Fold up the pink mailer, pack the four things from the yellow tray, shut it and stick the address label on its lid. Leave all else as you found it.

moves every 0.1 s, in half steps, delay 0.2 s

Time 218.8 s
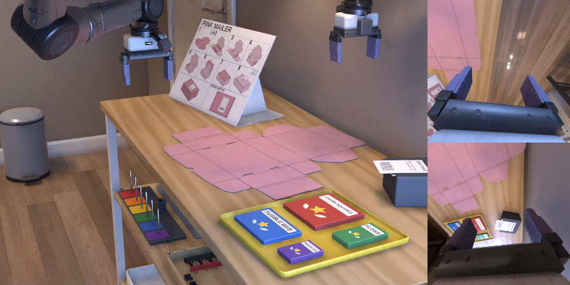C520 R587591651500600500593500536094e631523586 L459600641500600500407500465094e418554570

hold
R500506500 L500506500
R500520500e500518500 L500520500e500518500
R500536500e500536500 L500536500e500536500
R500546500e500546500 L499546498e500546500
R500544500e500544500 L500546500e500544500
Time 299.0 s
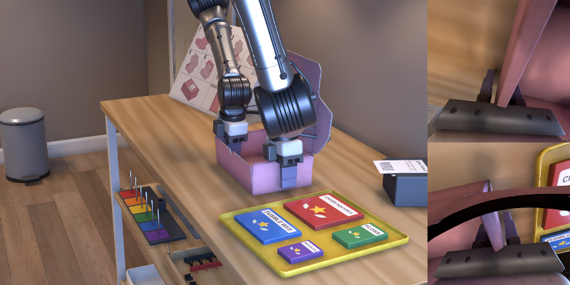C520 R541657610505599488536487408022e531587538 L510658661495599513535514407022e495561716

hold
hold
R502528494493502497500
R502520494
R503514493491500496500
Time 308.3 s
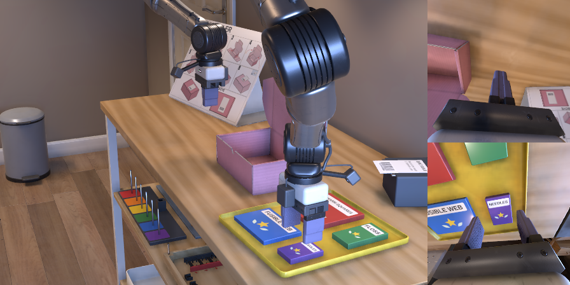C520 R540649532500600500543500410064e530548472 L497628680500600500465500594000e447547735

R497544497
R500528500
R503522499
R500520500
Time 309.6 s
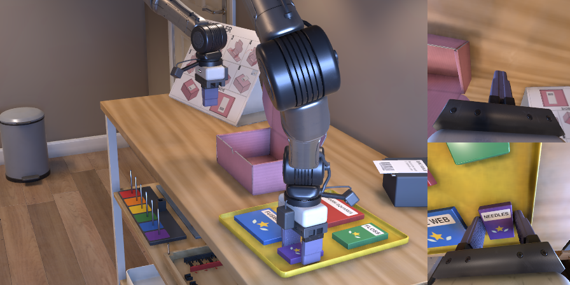C520 R540659531500600500544500410050e528554476 L497628680500600500465500594000e447547735

hold
R500500500500500500493
R500500500500500500504
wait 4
R500456500
R499410502
R500392511
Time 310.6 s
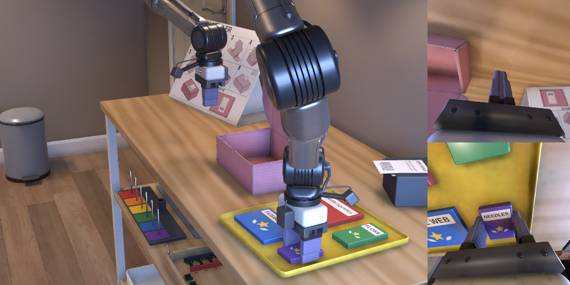C520 R540656531500600500543500410049e529552474 L497628681500600500465500594000e447547735

R498404533499502502500
R493434568
R494464594500502500500 L499500502
R492486610500504500500e505576555
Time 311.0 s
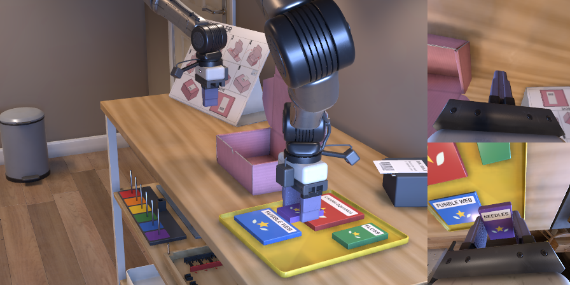C520 R540636538500600500543500410049e532545471 L497628680500600500465500594000e447547735

R492496612500504500500
R492500610
R490500610500502500500
R492500610500504500500
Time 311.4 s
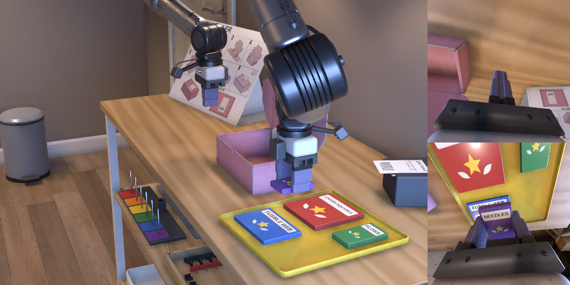C520 R538635565500600500541500409049e532562485 L497628680500600500465500594000e447547735

R492500610
R490498610500502500500e502556597
R490498610501504498500e503548599
R493500609
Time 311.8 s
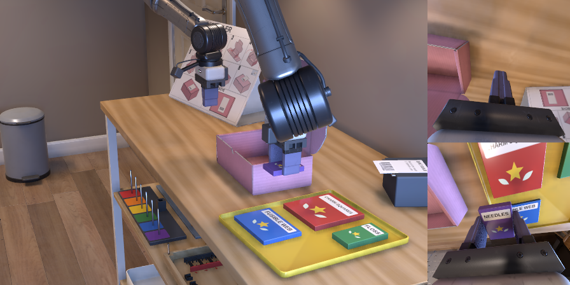C520 R536634585500600499539500408049e531577505 L497628680500600500465500594000e447547735

R492500610502502501500
R492500610502502501500
R491502608500504500500
R491510602
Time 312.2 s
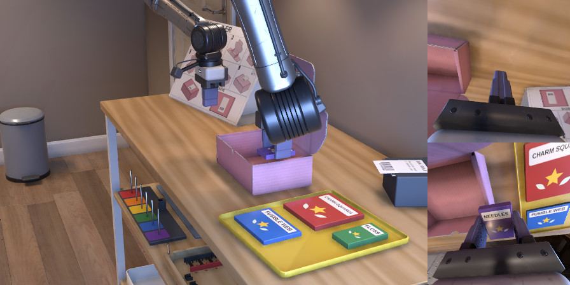C520 R534635612500600500536500407049e531585527 L497628680500600500465500594000e447547735

R492518589e498508589
R497514554
hold
hold
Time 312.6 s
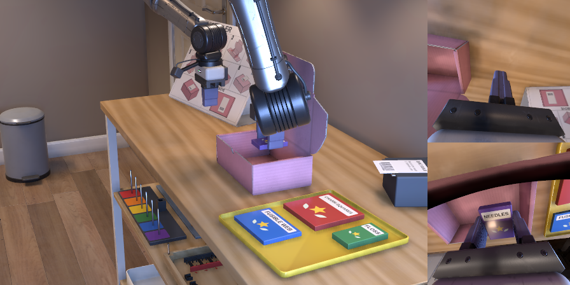C520 R533637628500600500535500406049e530587546 L497628681500600500465500594000e447547735

R499500497
R499506502
R500534500
R500564500
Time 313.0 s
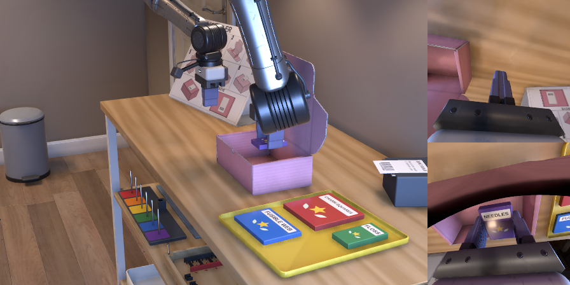C520 R533638627500600500535500406049e530587546 L497628680500600500465500594000e447547735

R500578500
R500576500
R501556498
R498532499
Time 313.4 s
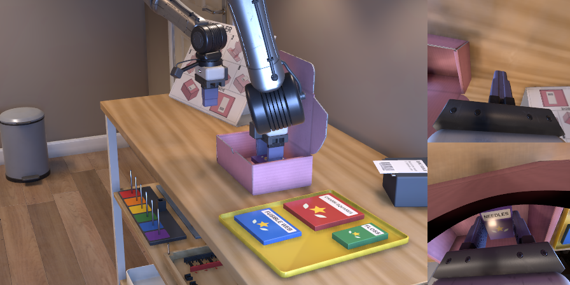C520 R533653627500600500535500406049e527588548 L497628680500600500465500594000e447547735

R500520500
R500518500500500500510
R500512500500500500509
hold
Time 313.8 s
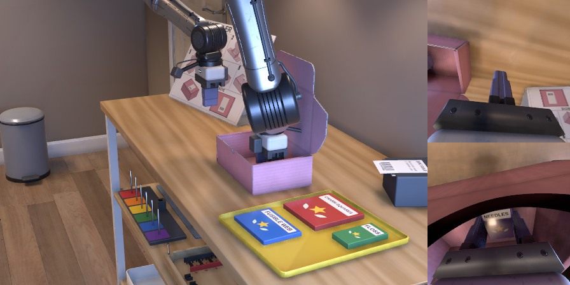C520 R533659627500600500535500407049e526588550 L497628680500600500465500594000e447547735

hold
hold
hold
hold
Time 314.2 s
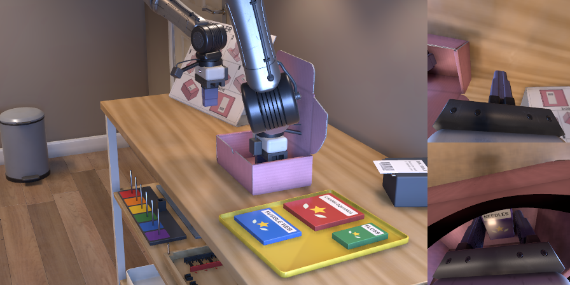C520 R533660627500600500535500407058e526588550 L497628680500600500465500594000e447547735

hold
R500454500e514498486
R501408498e523496474
R509392486
R514402473500500500511
R528430444
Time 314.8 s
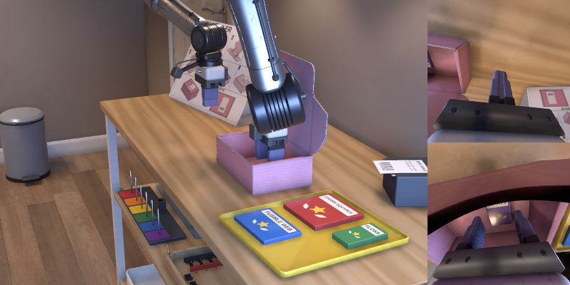C520 R533644626500600500536500407058e529588545 L497628680500600500465500594000e447547735

R541460419
R548482403497498501500
R548494401497496501500e529470406
R548500401500496500500
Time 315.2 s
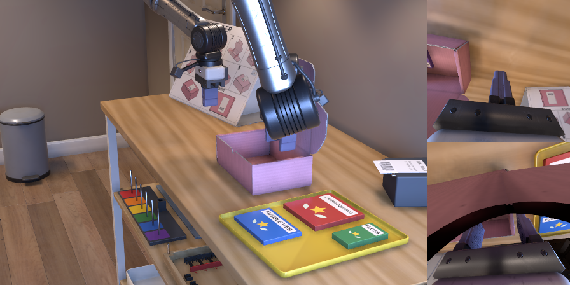C520 R541634611500600500536500407069e534585530 L497628680500600500465500594000e447547735

R550500401500496500500
R548502401
R548502401500498500500
R548500401500496500500
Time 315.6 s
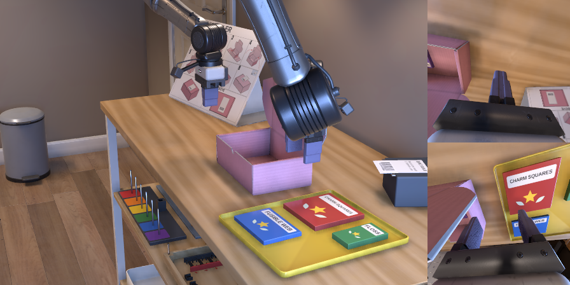C520 R551634590500600500539500408069e538577510 L497628680500600500465500594000e446547735

R550500401
R550500401500496500500e515440427
R548504403e513438432
R547518404498498499500
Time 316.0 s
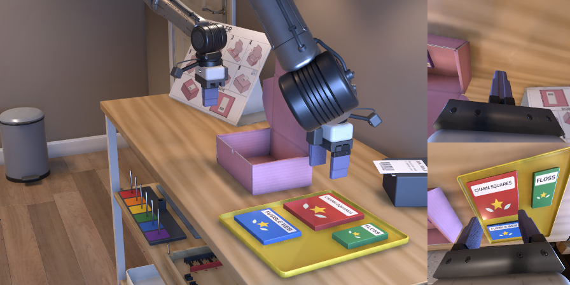C520 R562634569500600500541500409069e541565493 L497628680500600500465500594000e446547735

R542538411500498500500
R536562428500498500500
R527576446
R512554475
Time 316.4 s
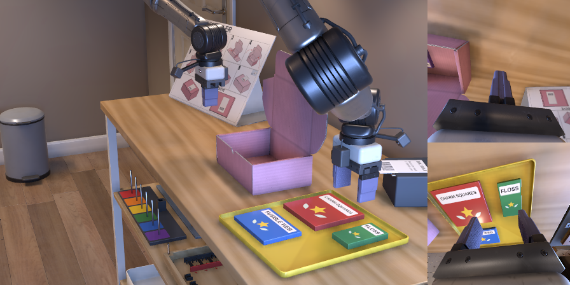C520 R571642550500600500543500410069e541557485 L497628680500600500465500594000e447547735

R503520493
hold
hold
R498506499500500500464
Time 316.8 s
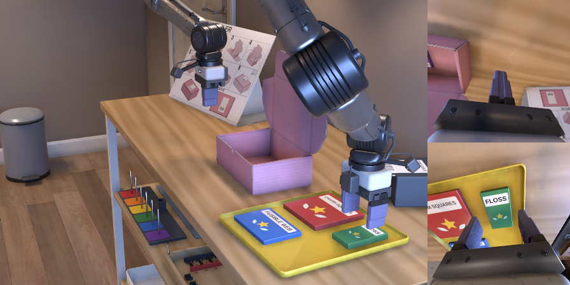C520 R573649546500600500543500410069e540559486 L497628680500600500465500594000e447547735

R499514497
R499520497
R499520497
R499518497500498500500
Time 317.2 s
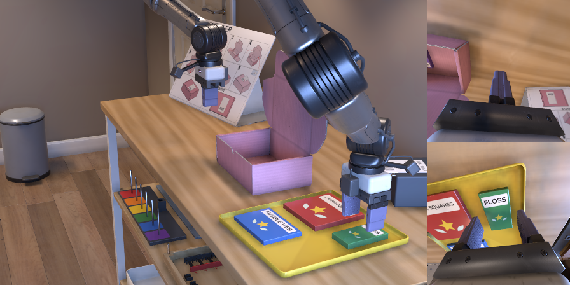C520 R573651546500600500543500410057e540560487 L497628680500600500465500594000e447547735

R500518496
R501520498
R499520502
R495512507
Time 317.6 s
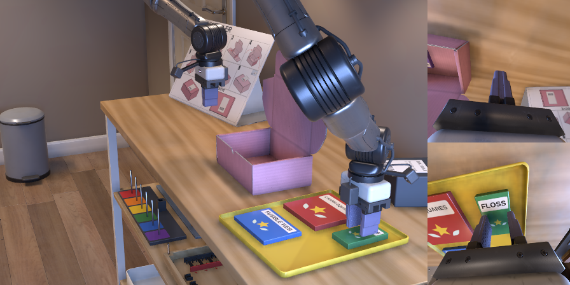C520 R573655545499600500544500410033e539562488 L497628680500600500465500594000e447547735

R494504511
R491504518500500500500
R489504517 L499500502
hold
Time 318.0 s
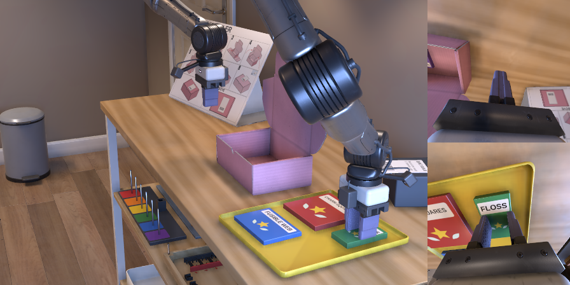C520 R572656548500600500544500410033e539563490 L497628680500600500465500594000e447547735

R497502503
R497494503
R497486503500500500536
R500480500
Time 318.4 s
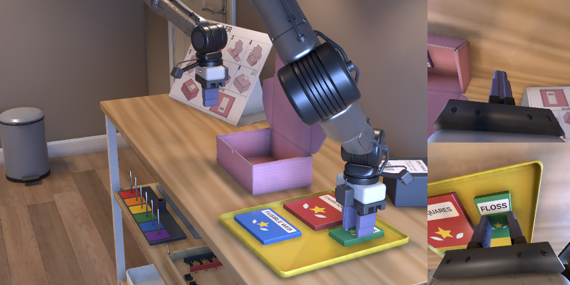C520 R571656549500600500544500410033e539564490 L497628680500600500465500594000e447547735

R501480498
R501480498
R500480500
R500482500
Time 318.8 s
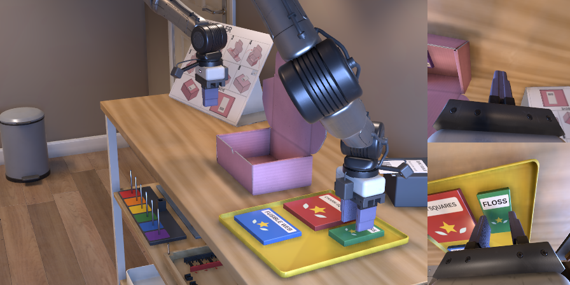C520 R571652549500600500544500410046e539562488 L497628680500600500465500594000e447547735

R500484500
R500490500
hold
hold
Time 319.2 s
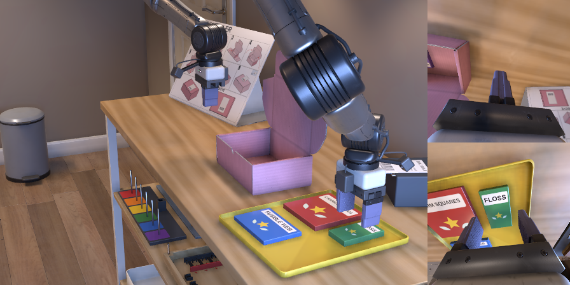C520 R571649549500600500544500410069e539560486 L497628680500600500465500594000e447547735

hold
R502524501
R503546503
R500544504
R501528503
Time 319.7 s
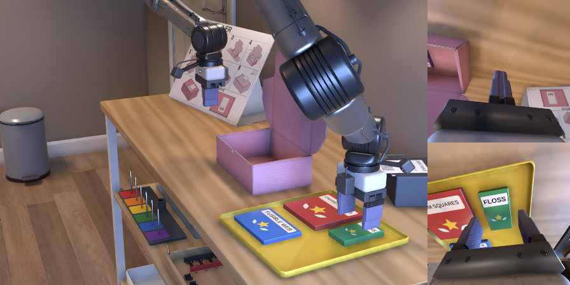C520 R571653549500600500544500410069e539563489 L497628680500600500465500594000e447547735

R501520498
R501520498
hold
R500504500
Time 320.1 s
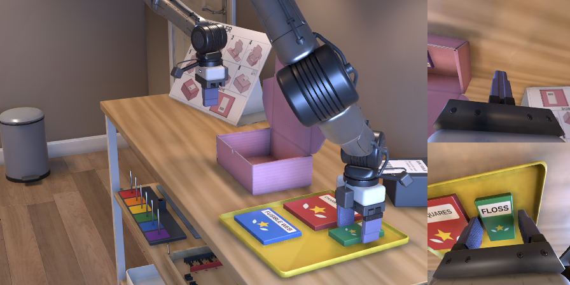C520 R571659549500600500544500410069e538565492 L497628680500600500465500594000e447547735

hold
R500500500500500500479
R499500502
hold
hold
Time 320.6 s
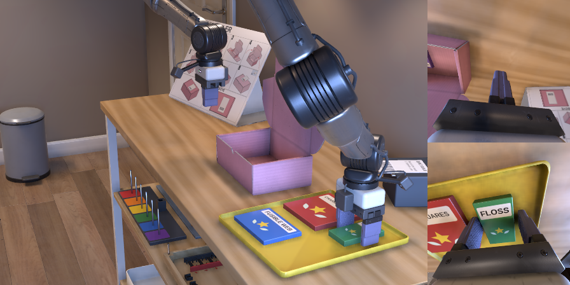C520 R571659549500600500544500410069e538565492 L497628680500600500465500594000e447547735

hold
hold
hold
hold
